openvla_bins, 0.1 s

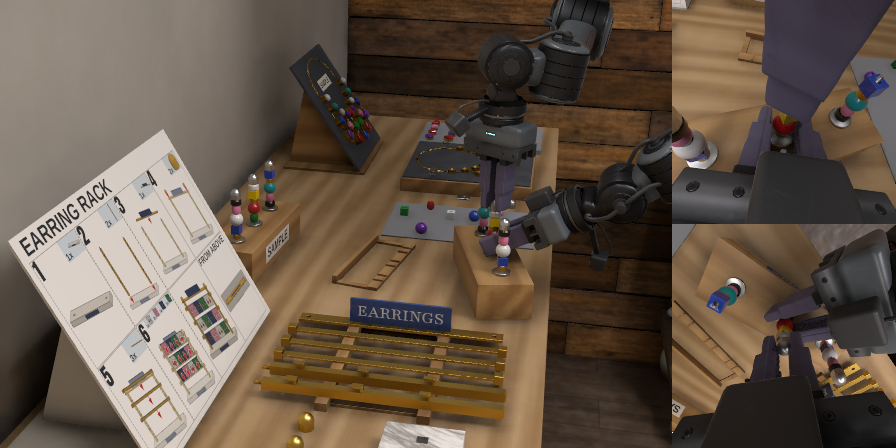R 238 -35 1512, -1 93 36, 73 26 -63, 14. L 237 27 1536, -80 34 49, 38 -33 86, 26. Base. Camera 655, 1 -93 -36

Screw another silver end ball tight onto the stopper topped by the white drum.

128 128 128 128 137 132 66 128 128 128 128 128 128 0 128 128 128
